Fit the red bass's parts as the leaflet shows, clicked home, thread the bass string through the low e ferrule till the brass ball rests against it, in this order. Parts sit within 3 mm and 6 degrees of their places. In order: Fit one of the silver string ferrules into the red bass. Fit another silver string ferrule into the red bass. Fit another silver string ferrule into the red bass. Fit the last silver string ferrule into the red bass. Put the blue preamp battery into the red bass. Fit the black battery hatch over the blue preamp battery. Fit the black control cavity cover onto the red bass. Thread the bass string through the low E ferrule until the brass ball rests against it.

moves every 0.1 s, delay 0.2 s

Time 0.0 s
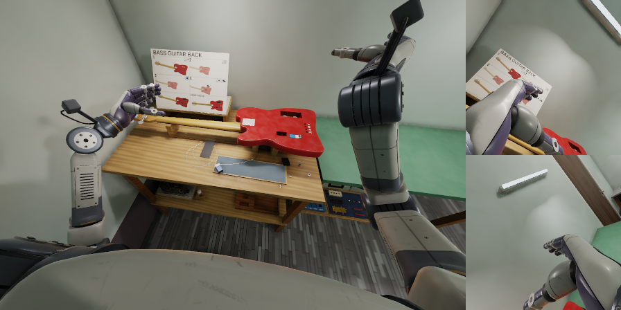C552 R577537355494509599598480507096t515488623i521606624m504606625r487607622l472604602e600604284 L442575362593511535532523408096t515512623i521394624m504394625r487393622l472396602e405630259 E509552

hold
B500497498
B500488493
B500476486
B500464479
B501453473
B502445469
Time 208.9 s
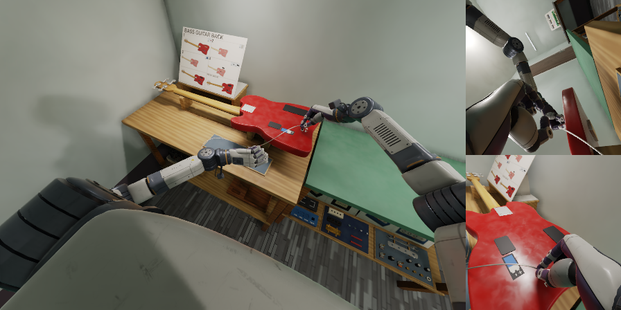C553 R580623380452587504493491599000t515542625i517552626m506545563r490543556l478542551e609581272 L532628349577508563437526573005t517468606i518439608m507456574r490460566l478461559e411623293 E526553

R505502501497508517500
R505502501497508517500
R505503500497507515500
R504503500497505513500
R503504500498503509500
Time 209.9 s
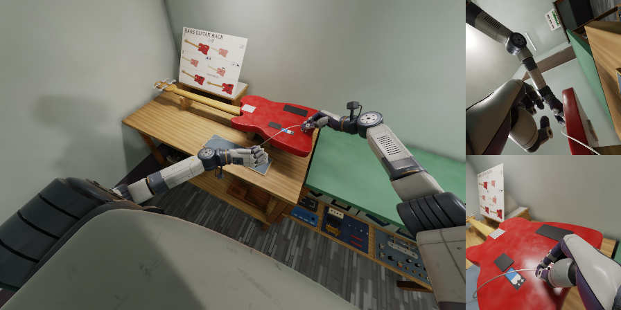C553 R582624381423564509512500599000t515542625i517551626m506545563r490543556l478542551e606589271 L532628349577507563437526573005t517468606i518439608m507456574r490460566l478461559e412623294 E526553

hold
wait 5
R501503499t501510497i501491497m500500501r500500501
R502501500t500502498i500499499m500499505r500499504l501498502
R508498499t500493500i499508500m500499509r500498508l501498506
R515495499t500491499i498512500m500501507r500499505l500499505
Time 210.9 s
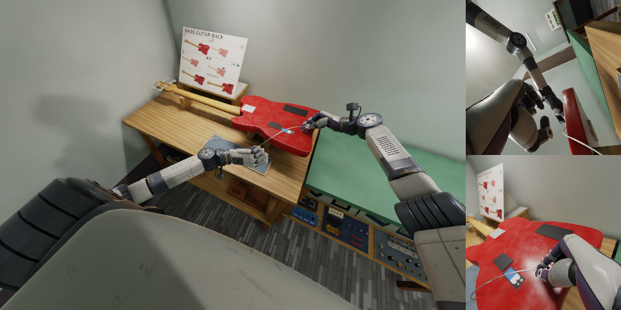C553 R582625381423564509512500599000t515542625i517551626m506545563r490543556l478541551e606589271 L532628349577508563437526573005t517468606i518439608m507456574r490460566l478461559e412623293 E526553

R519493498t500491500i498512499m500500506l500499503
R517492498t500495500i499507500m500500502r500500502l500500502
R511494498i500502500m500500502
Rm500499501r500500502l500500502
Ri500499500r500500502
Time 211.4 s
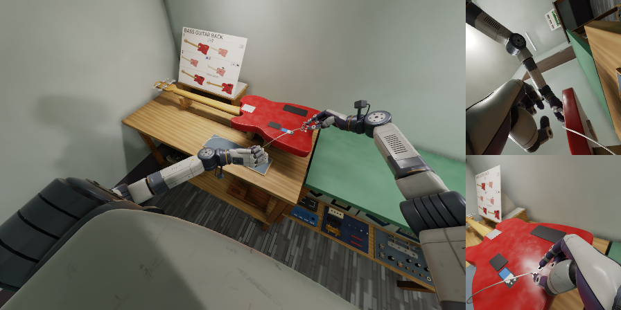C553 R588622380424564509512500599007t515531624i515563625m507544573r490541563l478539557e607586271 L532628349577508563437526573005t517468606i518439608m507456574r490460566l478461559e411623293 E526553

Rl501500502
Rr500499501
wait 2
R498500500500498496500t500505500i501495500
R497499501501497492500
R495497501502495487500t500505500i500495500e504490502
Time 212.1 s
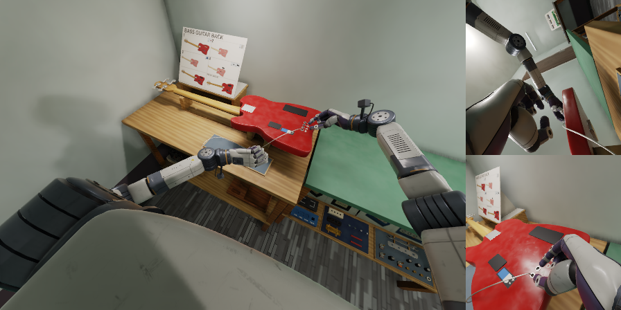C553 R589622380425565508511500599005t515532624i516561625m507543574r490540566l479539560e607586271 L532628349577508563437526573005t517468606i518439608m507456574r490460566l478461559e411623293 E526553

R494497501502493484500t500505500i500495500e504486502
R493497501502493483500t500505500i500495500
R492498501502492482500t500505500i501495500
R492498500503492482500
R493497500503492482500t500505498i501494498m500500499l500500499
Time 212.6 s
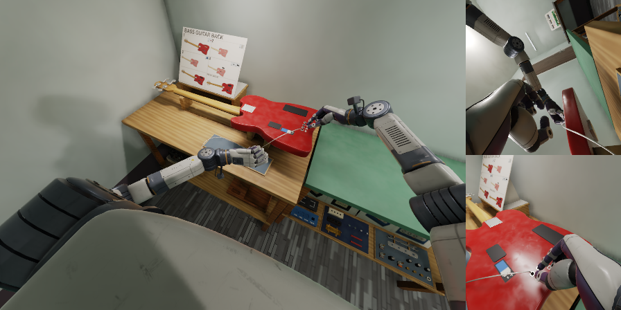C553 R586621380444583504499495600000t515540625i516554626m507543574r490540566l479539560e609581273 L532628349577508563437526573005t517468606i518439608m507456574r490460566l478461559e411623293 E526553

R493498500502493482500t501510496i502489496m500500497r500500497l500500497
R493497501502493481500t500508497i501492497
R492498501502492481500t500505499i500495499m500500497r500500497l501500497
R492498500503492482500m500500497r500500497l500500498
R491499500503492482500m500500497r500501498l500501498
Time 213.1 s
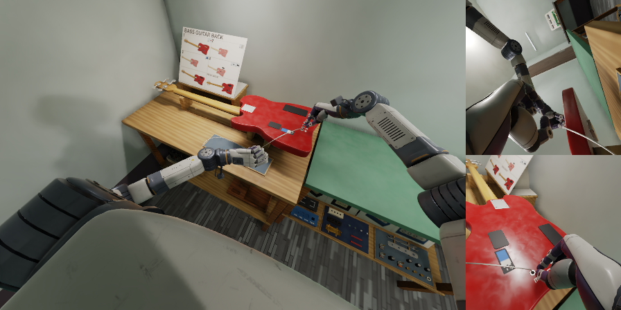C553 R584621380472596502484494599000t515541624i517552626m507543571r490540563l479539557e609575274 L532628349577508563437526573005t517468606i518439608m507456574r490460566l478461559e411623293 E526553

R492499500502492482500t501504498i501495498m500501498
R492498500502492481500r500501499
R492499500502492482500e498485504
R492500500502493484500i501496499
R493503500502495486500t500504499
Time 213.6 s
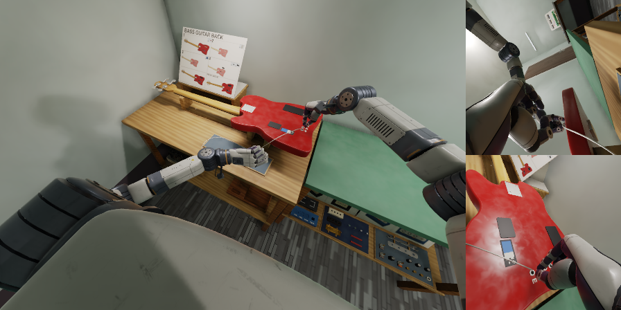C553 R581620380503600504469497595000t515540624i517552625m507544568r490541560l479540555e608569276 L532628349577508563437526573005t517468606i518439608m507456574r490460566l478461559e411623293 E526553

R495508500501497491500
R496512500
R499511500
R501508500
R502504500
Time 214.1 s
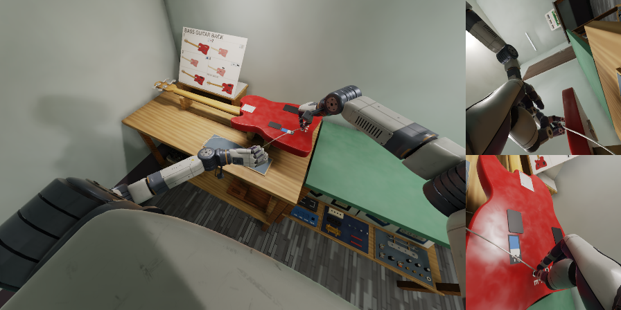C553 R579624380516599506464500593000t515540624i517552626m507544568r490541560l479540555e607569278 L532628349577508563437526573005t517468606i518439608m507456574r490460566l478461559e411623293 E526553

Rt501509497i501492497
Rt501511496i502489496m500500498r500501498l500501498
Rm500500497
Ri501490496r500501497l500501498
R500501500t501510497m500500497l500501498
R500502500m500501498r499501498
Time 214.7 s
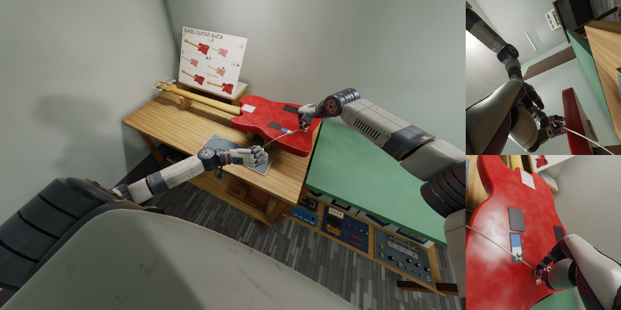C553 R580625380516599506464500593000t515542624i518551626m507544565r490542558l478541553e607569277 L532628349577508563437526573005t517468606i518439608m507456574r490460566l478461559e411623293 E526553

R501502500m500501498
R501502500
R501502500
hold
hold
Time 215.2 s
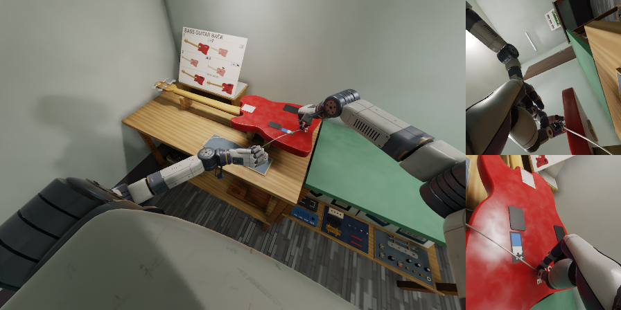C553 R580626380516599506464500593000t514542624i517551625m507545563r490543556l478542551e607570277 L532628349577508563437526573005t517468606i518439608m507456574r490460566l478461559e411623293 E526553

hold
R500499500t502509497i502491497m500500501
R500498500500499499500t501501499i500499499m500499505r500500503l500500501
R498498499501498497500t501493500i499507500m500499506r501497505l501498504
R496498497503496495500t501491501i498510500m500498508r500498505l501497507
R493499495504495492500m500499507
R492499494504494490500t500496500r500500502l500499504
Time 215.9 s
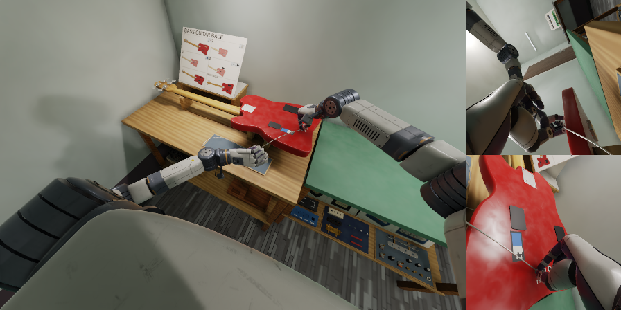C553 R579625380519598508462500592000t515536624i516557625m507544569r490540561l479540555e607569277 L532628349577508563437526573005t517468606i518439608m507456574r490460566l478461559e411623293 E526553

R490501494504494491500r500500502
R491503494503496494500r500500502
R494503496502498497500t500499500r500500502
Rr500500502
hold
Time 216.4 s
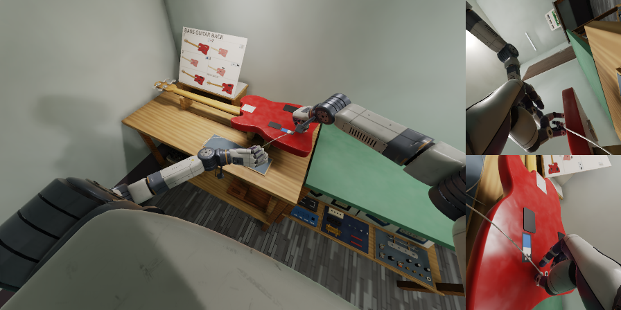C553 R576626377530594516455500589005t515533624i515562626m507543574r490540564l478539559e609568276 L532628349577508563437526573005t517468606i518439608m507456574r490460566l478461559e411623293 E526553

Rt500505500i501494500r500500501
hold
Rt500505500i501494500
Rt500504500i501494500
Rt500504500i500495500
Rt500504500i501493499
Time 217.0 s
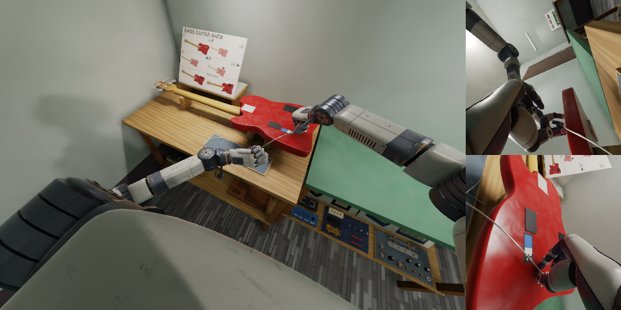C553 R576626377530594516455500589000t515537624i516556626m507543574r490540566l478539559e609569276 L532628349577508563437526573005t517468606i518439608m507456574r490460566l478461559e411623293 E526553

Rt500505500i501494498
Rt500506499
Rt500507499
Ri501494498
Rt501511496i502490496m500500498r500500498l501500498
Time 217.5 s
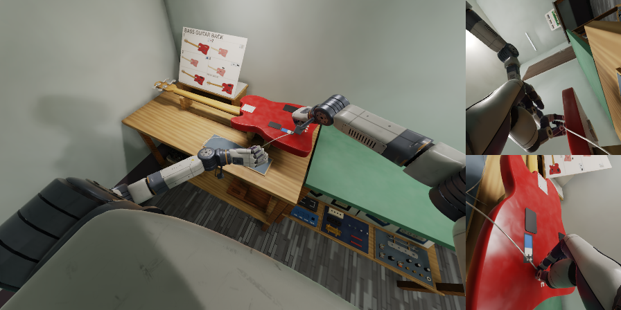C553 R576626377530594516455500589000t515540626i517549625m507543574r490540566l478539559e609569276 L532628349577508563437526573005t517468606i518439608m507456574r490460566l478461559e411623293 E526553

Rt501512496i502489496m500500497r500500497
Rm500500497l501501497
Rm500500497r500500497
Rm500500497r500500497l501500498
Rm500500497l500500498
Rm500500497r500500497l500500498
Rm500500497l500500498
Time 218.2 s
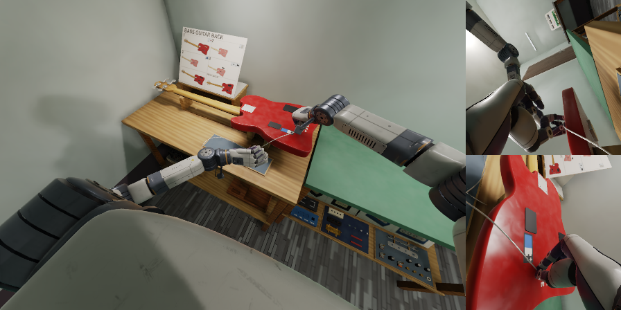C553 R576626377530594516455500589000t515539625i518548625m507543568r490540560l479540555e609569276 L532628349577508563437526573005t517468606i518439608m507456574r490460566l478461559e411623293 E526553

Rm500500497r500501497l500501498
Rm500500497l500501498
R500499500499500502500m500501498r500501498l500501498
R501498501499502505500m500501498r500501499
R503498502498504510500m500501499l500501499
R504497502497506514500m500501499r499501499
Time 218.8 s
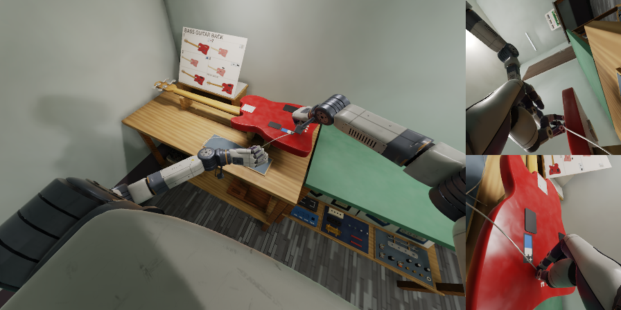C553 R576625377528595515455499589000t515539625i518548625m507544563r490541557l478541552e609569276 L532628349577508563437526573005t517468606i518439608m507456574r490460566l478461559e411623293 E526553

R505497502496507516500r499501499
R505496502496507517500r500501499
R505497502497507518500
R505497502497507518500
R505497502496507518500
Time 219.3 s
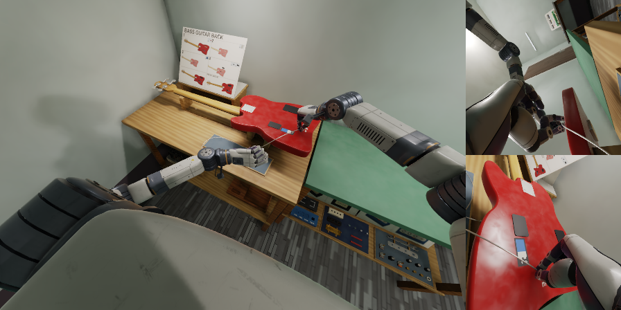C553 R577624378502600507467494594000t515539625i518548625m507545562r490542556l478542551e610572274 L532628349577508563437526573005t517468606i518439608m507456574r490460566l478461559e411623293 E526553

R506498502496507518500e500505499
R506499502496508518500e500506498
R506499503496508518500
R506500502496507517500
R506500502497507517500
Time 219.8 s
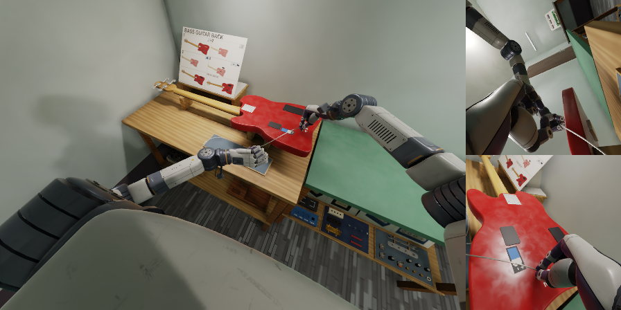C553 R578623379472596503481492598000t514539625i518548625m507545562r490543556l478542551e610576273 L532628349577508563437526573005t517468606i518439608m507456574r490460566l478461559e411623293 E526553

R506500502497508517500
R506501502496508518500
R506501502496507518500
R506503502496507518500
R506503502497507517500
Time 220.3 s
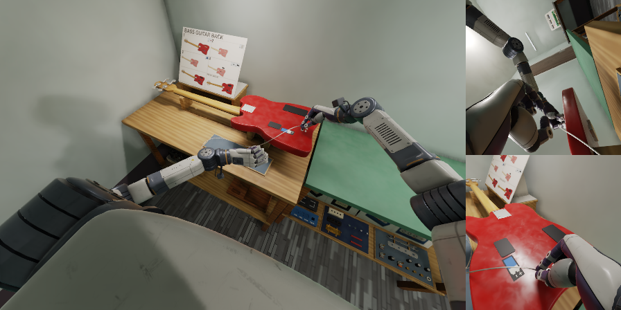C553 R580623380445584502496495600000t514539625i518548625m507545562r490543556l478542551e608581273 L532628349577508563437526573005t517468606i518439608m507456574r490460566l478461559e411623293 E526553

R505503502497507516500
R505503502497505512500
R504505502498503507500
R503506501499501503500
R502507501500501501500
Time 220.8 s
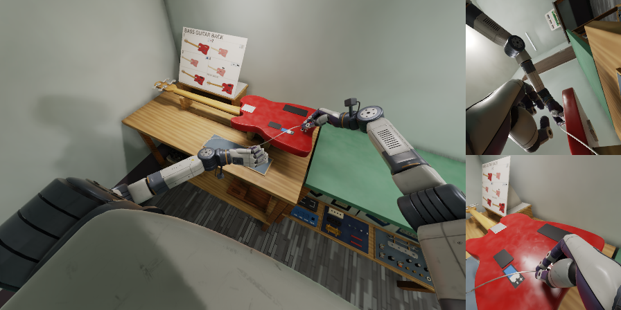C553 R582623381428569504506500600000t514539625i519548625m507545562r490543556l478542551e605585274 L532628349577508563437526573005t517468606i518439608m507456574r490460566l478461559e411623293 E526553

R501507501
R500506500
R500505500
hold
R499504500
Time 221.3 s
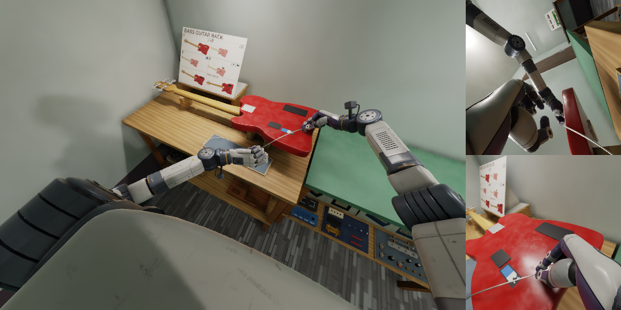C553 R583626381427568505507500600000t514539625i519548625m507545562r490543556l478542551e604586275 L532628349577508563437526573005t517468606i518439608m507456574r490460566l478461559e411623294 E526553

hold
hold
hold
hold
hold
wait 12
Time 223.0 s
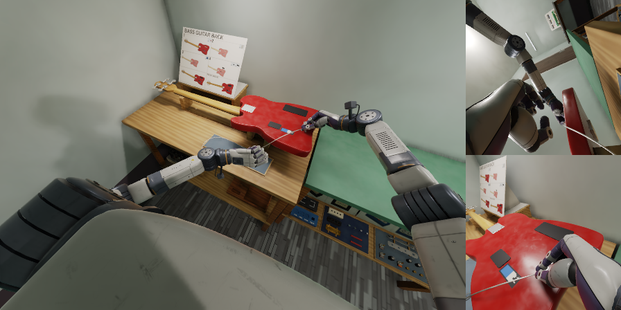C553 R583626381427568505507500600000t514539625i519548625m507545562r490543556l478542551e603586275 L532628349577508563437526573005t517468606i518439608m507456574r490460566l478461559e411623294 E526553

hold
hold
hold
hold
hold
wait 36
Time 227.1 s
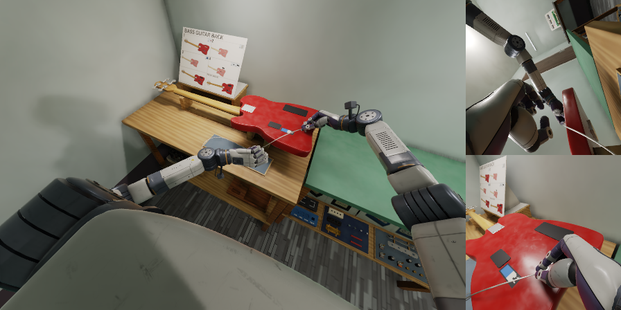C553 R583626381427568505507500600000t514539625i519548625m507545562r490543556l478542551e603586275 L532628349577508563437526573005t517468606i518439608m507456574r490460566l478461559e411623294 E526553

hold
hold
hold
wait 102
R498499500500499498500t502513496i501489496
R497494500500498495500t502514495
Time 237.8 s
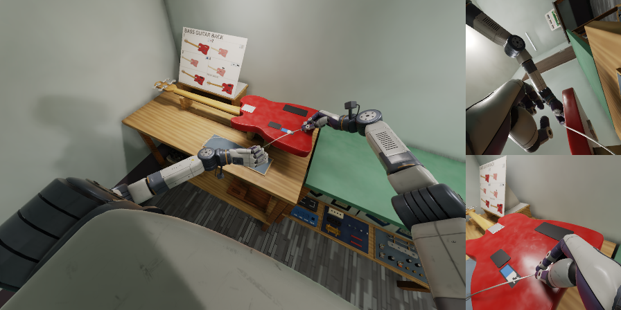C553 R583626381427568505507500600000t514539625i519548625m507545562r490543556l478542551e603586275 L532628349577508563437526573005t517468606i518439608m507456574r490460566l478461559e411623294 E526553

R497493500502496491500i500489495
R497494500503494487500
R497497500503493483500
R496497500503492482500e504486502
R496497500504492482500t504509497i501496498r499501499e506485501
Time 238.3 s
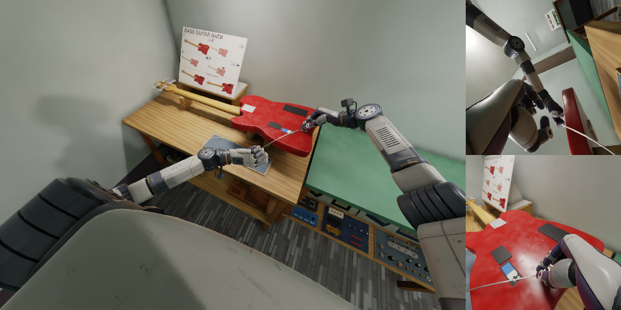C553 R582624381439579502499496600000t512540625i517548625m507545562r490543556l478542551e605583275 L532628349577508563437526573005t517468606i518439608m507456574r490460566l478461559e411623293 E526553

R496498500503492482500t503506498i501499500m500499502r500500501l501499501e503487502
R496497500503493482500m500499503r500499503l501499502e502489502
R495498500503493483500m500499504r500499504l501499503e502489502
R496498500504493483500
R496499500504492482500t502504499i500498499m500500503l500499502
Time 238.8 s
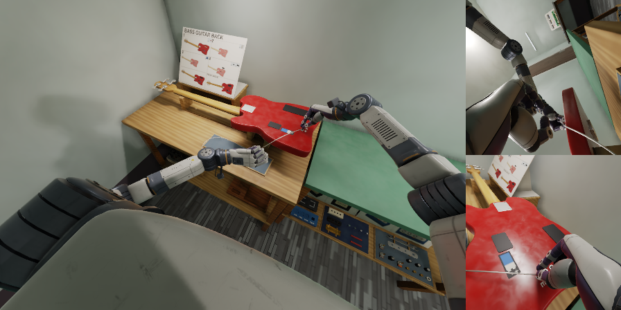C553 R581623381466594501485493599000t513541624i518551626m507544565r490542558l479541553e607577275 L532628349577508563437526573005t517468606i518439608m507456574r490460566l478461559e411623293 E526553

R496498500504492482500r500499502
R495499499503492483500t502502499i500501500m500500502r500499502l500499502
R495498499503493483500t502501499i500504501m500500503r500499503l500500503
R496499499503493482500m500500504r500499503
R496499500503493482500t502503499i500502501m500500504r500500503l501500502
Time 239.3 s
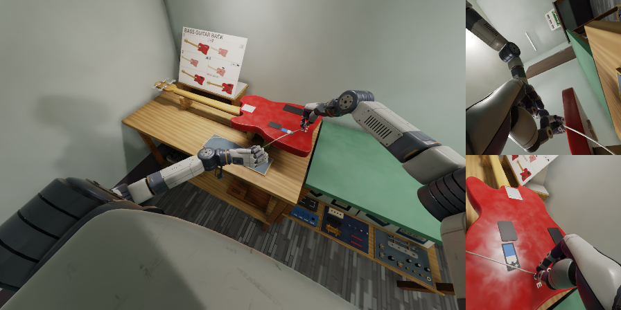C553 R580623381495600504470494595000t513538625i518549625m507544569r490541562l478539556e608572276 L532628349577508563437526573005t517468606i518439608m507456574r490460566l478461559e411623293 E526553

R495500499503492483500t502505499i500501500
R495500499503493486500t502506498i500499499m499500500
R497502499502495488500t502506499i500497499m500500498r500500498l500500499
R499504500501497493500t501505499m500500497r500500497l500500498
R500506500m500500497l500500498
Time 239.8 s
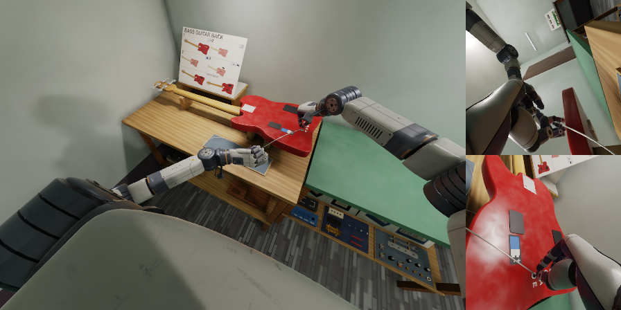C553 R579623381521597510458499591000t513541624i518551625m506544572r490541564l479539558e607568278 L532628349577508563437526573005t517468606i518439608m507456574r490460566l478461559e411623293 E526553

R502506500r500501498l500500498
R503506500m500500498
R503505501
R502505501
R501503500i501493497l500501500
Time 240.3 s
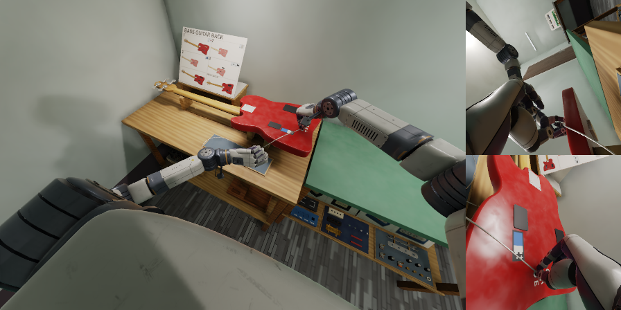C553 R580625381523597511457500590000t513541624i518551626m506544568r490541561l478540555e607569278 L532628349577508563437526573005t517468606i518439608m507456574r490460566l478461559e411623293 E526553

Rt502509497i501489496r500500499l500501499
Rt503511496i502487495m500500498r500501497l500501498
Rt503510497i501489496m500500497
Rt503511497i500488495m500500497r500501497l501501498
Rt503511497m500500497l500501498
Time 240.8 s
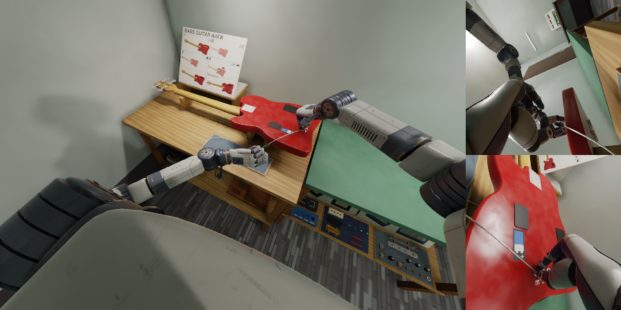C553 R580626381523597511457500590000t513542624i521548625m506544566r490542559l478541554e607569278 L532628349577508563437526573005t517468606i518439608m507456574r490460566l478461559e411623293 E526553

Rm500501498r499501498l500501498
Rt504512496i501488495m500501498
hold
hold
hold
hold
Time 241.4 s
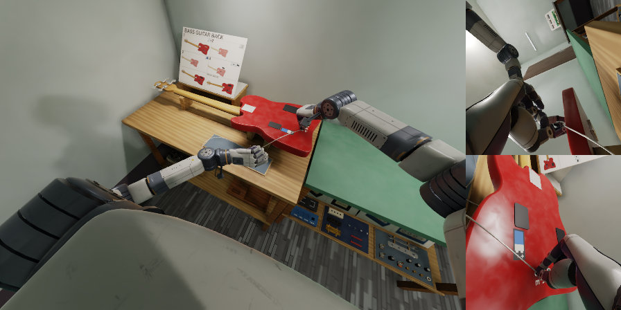C553 R580626381523597511457500590000t510541624i517548625m506545563r489543556l478542551e607569278 L532628349577508563437526573005t517468606i518439608m507456574r490460566l478461559e411623293 E526553

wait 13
R500498500t506511497i502489496
R500497500501500499500t505505498i501496498m500499503r500499502l501499502
R498497499502498498500t504496500i498508501m500499506r500499503l501499503
R496500496502496496500t504492500i498514501m500498509r500498508l501498507e504496497
R494501494503494493500t503492500i498511500m500499508e506494495
R494501493505493492500i499507500m500500505r500499505
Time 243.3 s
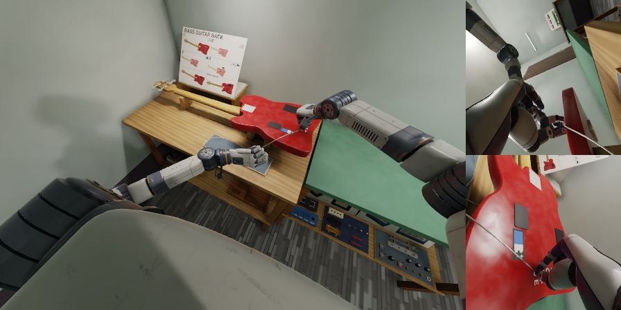C553 R579625380525596513455500589000t514538624i516555625m506543569r490542560l479540555e608569277 L532628349577508563437526573005t517468606i518439608m507456574r490460566l478461559e411623293 E526553

R494500493505493492500l500500502
R495500493504494494500r500500501
R494501495502496496500r500500501l500499501
R495502496501498498500
hold
